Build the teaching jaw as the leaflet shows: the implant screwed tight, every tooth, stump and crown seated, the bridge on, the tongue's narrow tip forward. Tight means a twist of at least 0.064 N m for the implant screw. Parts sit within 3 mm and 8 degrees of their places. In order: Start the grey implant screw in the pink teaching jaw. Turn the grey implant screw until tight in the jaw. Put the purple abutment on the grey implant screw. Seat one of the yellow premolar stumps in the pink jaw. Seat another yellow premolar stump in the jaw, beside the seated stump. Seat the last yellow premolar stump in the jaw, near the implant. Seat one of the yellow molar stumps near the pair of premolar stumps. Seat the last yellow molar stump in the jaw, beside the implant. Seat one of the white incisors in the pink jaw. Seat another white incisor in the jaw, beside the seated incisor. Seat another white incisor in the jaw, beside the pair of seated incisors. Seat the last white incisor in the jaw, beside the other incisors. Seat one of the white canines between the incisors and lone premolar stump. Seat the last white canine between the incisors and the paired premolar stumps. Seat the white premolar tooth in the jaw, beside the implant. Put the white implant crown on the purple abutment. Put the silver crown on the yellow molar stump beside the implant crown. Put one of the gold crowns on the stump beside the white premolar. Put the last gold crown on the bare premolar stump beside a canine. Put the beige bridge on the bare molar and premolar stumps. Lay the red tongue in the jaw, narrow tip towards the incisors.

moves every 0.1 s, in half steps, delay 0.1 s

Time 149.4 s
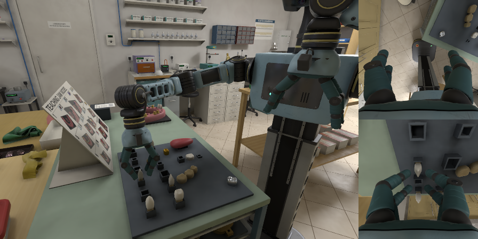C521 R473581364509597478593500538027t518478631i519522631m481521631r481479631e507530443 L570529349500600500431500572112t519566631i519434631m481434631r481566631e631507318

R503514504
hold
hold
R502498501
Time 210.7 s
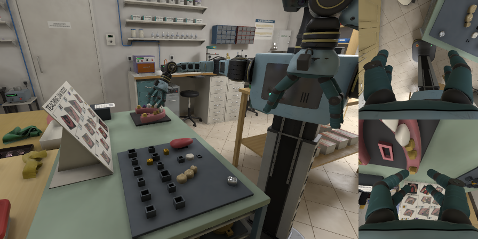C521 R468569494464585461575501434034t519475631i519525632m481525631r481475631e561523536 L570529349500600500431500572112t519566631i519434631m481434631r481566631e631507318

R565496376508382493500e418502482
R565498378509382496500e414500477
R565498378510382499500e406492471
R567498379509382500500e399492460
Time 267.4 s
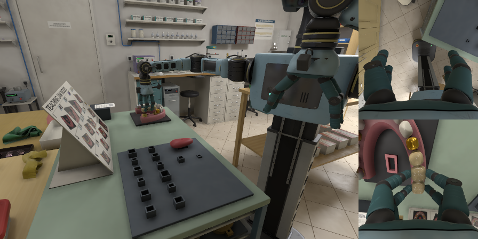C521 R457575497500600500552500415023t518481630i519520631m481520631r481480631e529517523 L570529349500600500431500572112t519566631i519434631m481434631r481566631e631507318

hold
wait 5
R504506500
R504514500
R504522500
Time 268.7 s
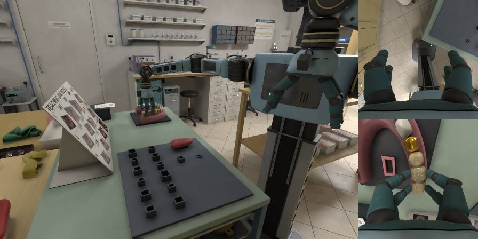C521 R457581497500600500552500415023t518481630i519520631m481520631r481480631e529518522 L570529349500600500431500572112t519566631i519434631m481434631r481566631e631507318

hold
hold
hold
hold
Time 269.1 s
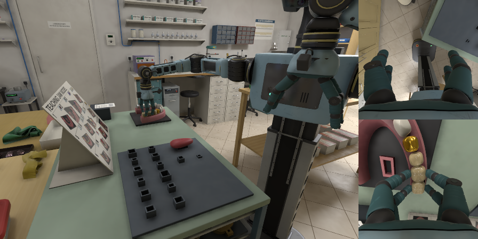C521 R457582497500600500552500415023t518481630i519520631m481520631r481480631e529518522 L570529349500600500431500572112t519566631i519434631m481434631r481566631e631507318

hold
Rt500504499i500493498m500493498r500507498
Rt500499500i500499500m500501500r500501500
Rt500498500i500502500m500502500r500498500
Rt500496500i500504500m500504500r500496500
Rt500493500i500508500m500507500r500492500
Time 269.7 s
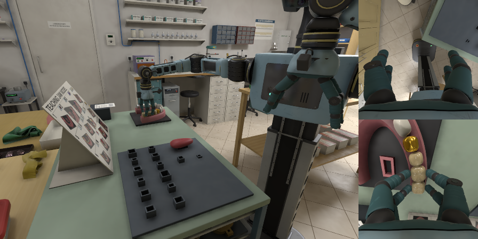C521 R457582497500600500552500415027t518478631i519522631m481522631r481478631e529518522 L570529349500600500431500572112t519566631i519434631m481434631r481566631e631507318

Rt500493500
Rr500496500
hold
R503488499
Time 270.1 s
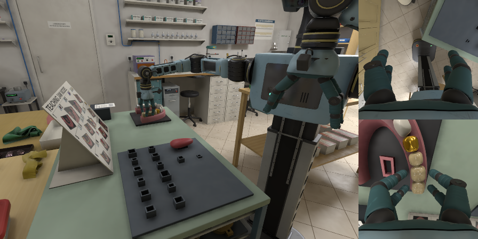C521 R457582497500600500552500415041t518471631i519529631m481528631r481471631e529518522 L570529349500600500431500572112t519566631i519434631m481434631r481566631e631507318

R503474499
R509460489500498500500
R518450471500494500500
R532450442500476500500
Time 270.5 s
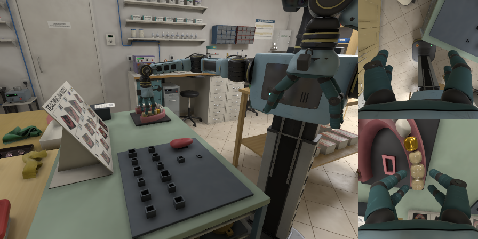C521 R457576496500600500553500415042t518471631i519529631m481529631r481471631e529517523 L570529349500600500431500572112t519566631i519434631m481434631r481566631e631507318

R546460418500450500500
R557474401498422499500e497506501
R561486399498404499500
R563492403499392497500
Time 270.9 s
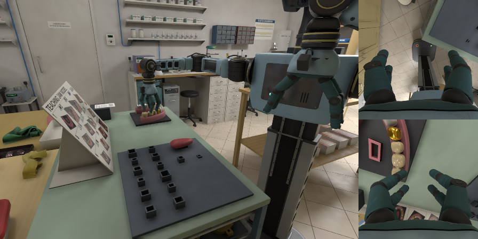C521 R465571481499600500580501440042t518471631i519529631m481529631r481471631e530517523 L570529349500600500431500572112t519566631i519434631m481434631r481566631e631507318

R563496407499386497500
R565498412499384497500
R564498414498384499500
R565498417498384499500
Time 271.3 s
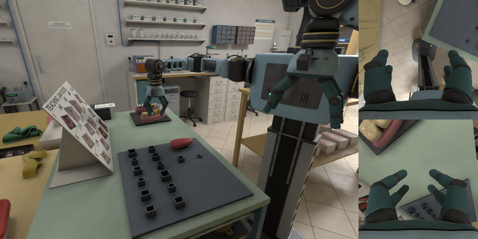C521 R474571467500600501600500494042t518471631i519529631m481529631r481471631e528517522 L570529349500600500431500572112t519566631i519434631m481434631r481566631e631507318

R564498419498386499500
R563498423498386499500
R561500427498386499500
R559500430498386499500
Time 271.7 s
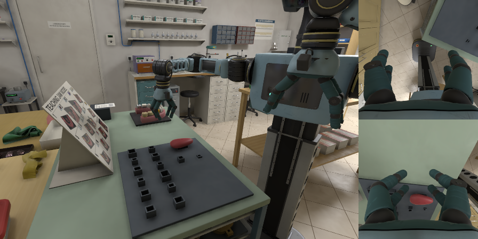C521 R484571454500600500582500558042t518471631i519529631m481529631r481471631e525517520 L570529349500600500431500572112t519566631i519434631m481434631r481566631e631507318

R556500433500386500500
R553500433500386500500
R550502434500386500500
R547506432499390497500
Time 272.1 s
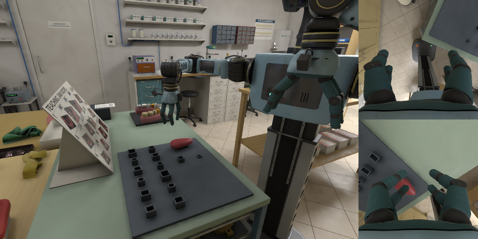C521 R494571441499600501520500598042t518471631i519529631m481529631r481471631e519518513 L570529349500600500431500572112t519566631i519434631m481434631r481566631e631507318

R547512428499398497500
R543522430498416499500e461506446 Le500502500
R538530436498442499500
R529534452497468501500
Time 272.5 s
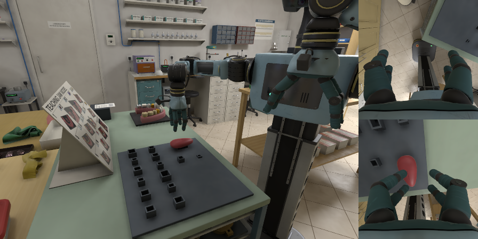C521 R501574430500600501471499596042t518471631i519529631m481529631r481471631e513520507 L570529349500600500431500572112t519566631i519434631m481434631r481566631e631507318

R519534470
R512526486
R506514494
R503506499500500500500
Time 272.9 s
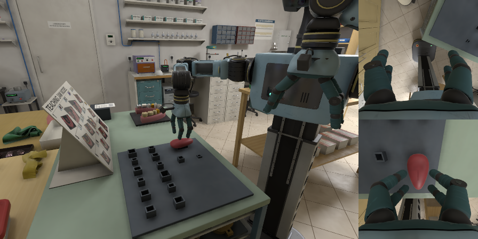C521 R504579425500600500462500593042t518471631i519529631m481529631r481471631e510521501 L570529349500600500431500572112t519566631i519434631m481434631r481566631e631507318

hold
hold
hold
R502510501t501494500i500506500m500506500r500493500
R500524500500502500500t501488500i500512500m500512500r500488500
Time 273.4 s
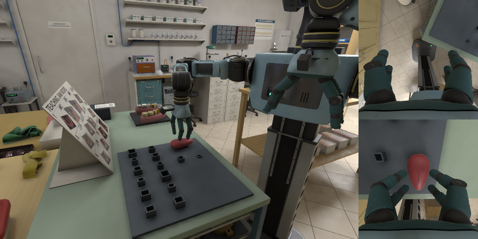C521 R503580425500600500462500593042t518471631i519529631m481529631r481471631e510521501 L570529349500600500431500572112t519566631i519434631m481434631r481566631e631507318

R500536500r500489500
R498540499t500494500
R499536502
R502528501
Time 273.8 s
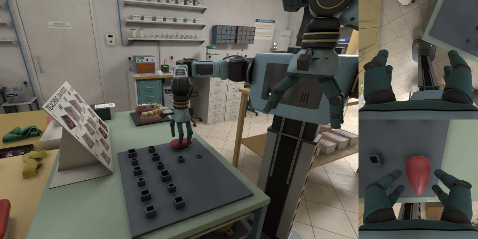C521 R503586425501600500463500593064t519460631i519540631m481540631r481460631e510522500 L570529349500600500431500572112t519566631i519434631m481434631r481566631e631507318

R503516502
hold
hold
hold
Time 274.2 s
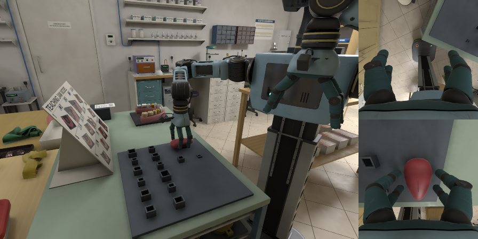C521 R503589425500600500463500593065t519459631i519541631m481540631r481459631e510523500 L570529349500600500431500572112t519566631i519434631m481434631r481566631e631507318

Rt500505500i500495500m500495500r500505500
R500500500
Rt500505500m500495500r500505500
Rt500505500i500495500m500495500r500505500
Rt500505500i500495500m500495500r500505500
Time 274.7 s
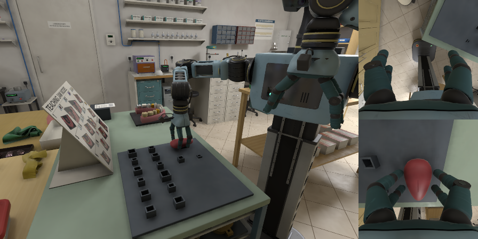C521 R503589425500600500463500593056t519464631i519537631m481536631r481464631e510523500 L570529349500600500431500572112t519566631i519434631m481434631r481566631e631507318

Rt500505500i500495500m500495500r500505500
Rt500499500i500500499m500495500r500505500
Rm500495500r500505500
Rm500495500r500505500
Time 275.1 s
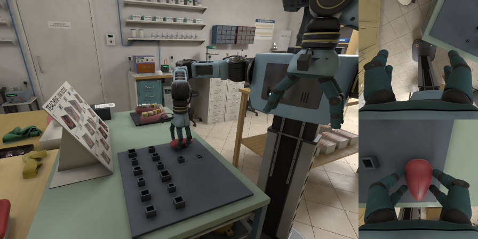C521 R503589425500600500463500593051t519467631i519534631m481531631r481469631e510523500 L570529349500600500431500572112t519566631i519434631m481434631r481566631e631507318

Rm500499500r500505500
Rt500502500i500497500m500497499r500503499
Rt500506499i500491499m500490498r500509498
Rt500510498i500484498m500484496r500515496
Rt500511498i500483497m500482495r500517495
hold
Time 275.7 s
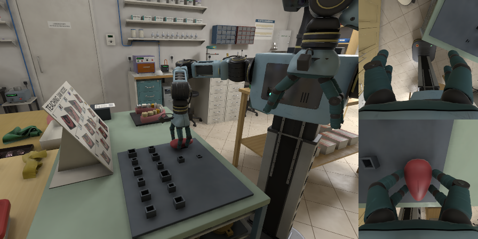C521 R503589425500600500463500593048t519468630i519532631m481528631r481473631e510523500 L570529349500600500431500572112t519566631i519434631m481434631r481566631e631507318

hold
R503492499
R503484499
R503472499
R503460502
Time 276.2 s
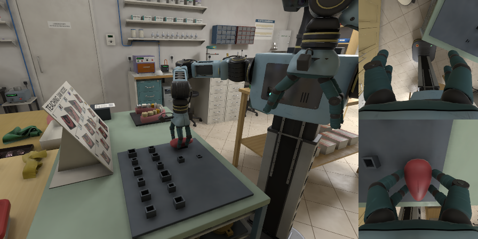C521 R503587425500600500463500593048t519468630i519532631m481528631r481473631e510523500 L570529349500600500431500572112t519566631i519434631m481434631r481566631e631507318

R503446504
R498434508
R491430520
R479430538
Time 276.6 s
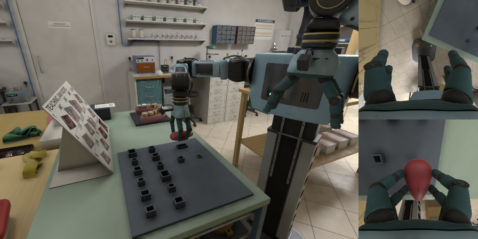C521 R502578426500600500463500593048t519468630i519532631m481528631r481473631e510521502 L570529349500600500431500572112t519566631i519434631m481434631r481566631e631507318

R465438563
R451450585
R441466602
R436480611
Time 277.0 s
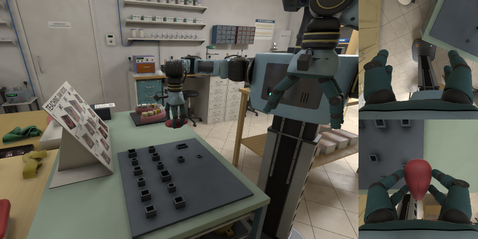C521 R496569436500600500463500593048t519468630i519532631m481528631r481473631e515519509 L570529349500600500431500572112t519566631i519434631m481434631r481566631e631508318

R435490617e554496560
R434494619502498501500e550502551
R431496620
R431498620
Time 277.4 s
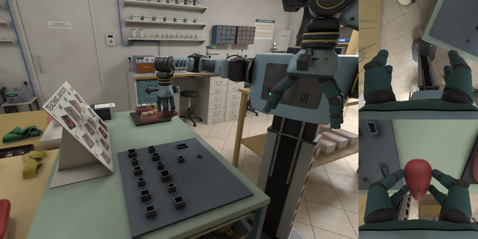C521 R484567456500600500463501593048t519468630i519532631m481528631r481473631e525518519 L570529349500600500431500572112t519566631i519434631m481434631r481566631e631508318

R431500620
R433500621
R430498621501498503500
R430498621
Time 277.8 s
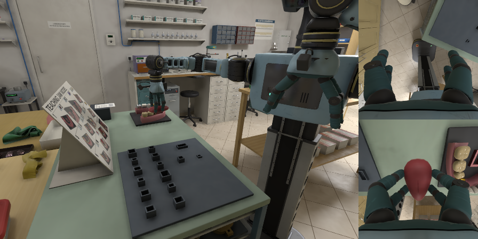C521 R471567479501600499462501592048t519468630i519532631m481528631r481473631e532517525 L570529349500600500431500572112t519566631i519434631m481434631r481566631e631508318

R431498620e497506501
R431502620
R433506616
R437514609
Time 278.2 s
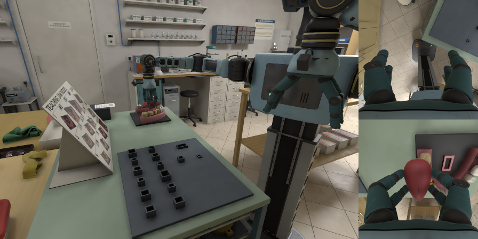C521 R460567496501600499461501592048t519468630i519532631m481528631r481474631e532518525 L570529349500600500431500572112t519566631i519434631m481434631r481566631e631508318

R447522596503498502500
R457532577
R470536554
R482536533
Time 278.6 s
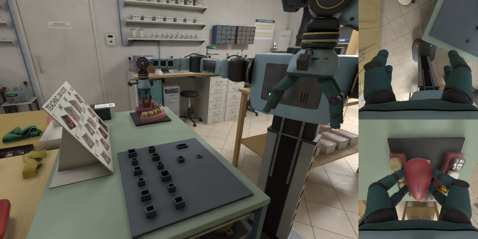C521 R451571512501600499461501592048t519468630i519532631m481527631r481474631e528518522 L570529349500600500431500572112t519566631i519434631m481434631r481566631e631508318

R493528517
hold
R502504501
hold
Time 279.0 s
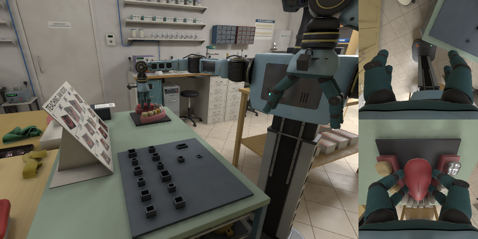C521 R449576515500600500460500592048t519468630i519532631m481527631r481474631e526518520 L570529349500600500431500572112t519566631i519434631m481434631r481566631e631508318

hold
R503506499
R503514499
R503526499
R503534499
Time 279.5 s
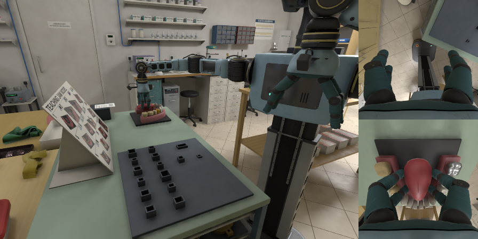C521 R449577515500600500460500592048t519468630i519532631m481527631r481474631e526518520 L570529349500600500431500572112t519566631i519434631m481434631r481566631e631508318

R503538499
R503538499
R503530499
R503524499
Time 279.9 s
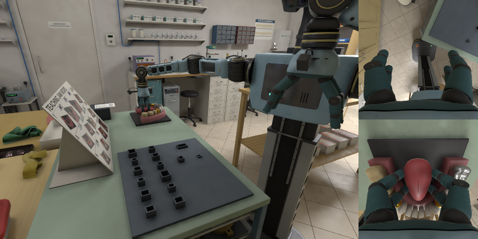C521 R449584515500600500460500592048t519468630i519532631m481527631r481474631e525519520 L570529349500600500431500572112t519566631i519434631m481434631r481566631e631508318

hold
R504504500
hold
hold
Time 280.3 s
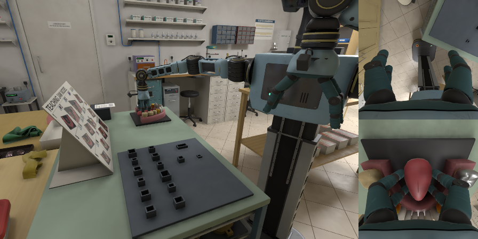C521 R449587515500600500460500592048t519468630i519532631m481527631r481474631e525519519 L570529349500600500431500572112t519566631i519434631m481434631r481566631e631508318

hold
Rt500505500i500492499m500492499r500508499
Rt500501500i500501500m500501500r500501500
Rt500498500i500502500m500502500r500498500
Rt500496500i500504500m500504500r500496500
hold
Rm500503500r500496500
Rt499500500i500501500m500505500r500494500
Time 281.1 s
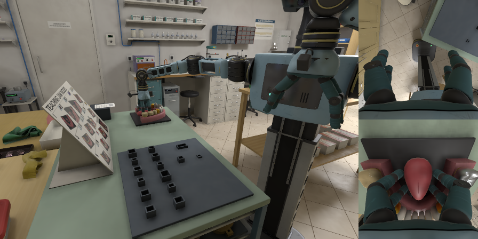C521 R449587515500600500460500592056t519464631i519536631m481532631r481470631e525519519 L570529349500600500431500572112t519566631i519434631m481434631r481566631e631508318

Rt500501500i500499500
R503490499
R503476499i500499500
R502456501
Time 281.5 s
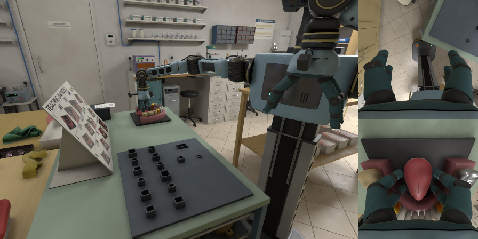C521 R449586515500600500460500592055t519464631i519536631m481536631r481465631e525519520 L570529349500600500431500572112t519566631i519434631m481434631r481566631e631508318

R503434499
R503416499
R504402500
R508394502
